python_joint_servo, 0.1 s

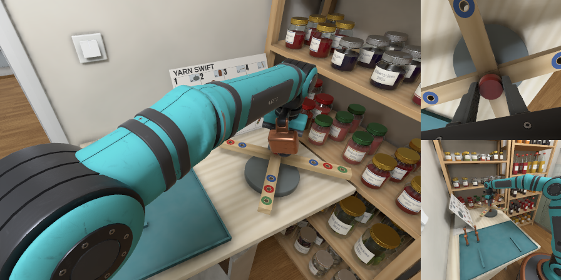R joints -41 15 84 0 80 165, 632 490 129, 0 0 -100, 82 -57 0, 35. Base. Camera 329 -12 596, 14 77 -63, 98 -17 1
arm.servo_j([-0.709, 0.268, 1.468, 0.000, 1.405, 2.885])
arm.gripper.move(0.035)
base.move(0.000, 0.000, 0.000)

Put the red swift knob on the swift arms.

arm.servo_j([-0.708, 0.265, 1.472, 0.001, 1.400, 2.895])
arm.gripper.move(0.025)
